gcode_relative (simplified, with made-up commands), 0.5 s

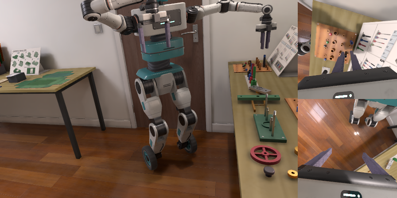R 388 -209 1076, 0 0 -100, 0 100 0, 128. L 261 727 890, 0 -1 -100, 33 95 -1, 24. Base. Camera 1389 -687 1264, -86 34 -39, 42 90 -13

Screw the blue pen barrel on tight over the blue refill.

T2 G91 G1 X-20.6 Y33.1 Z-43.2 A-0.2 B0.1 C12.3 S23.5
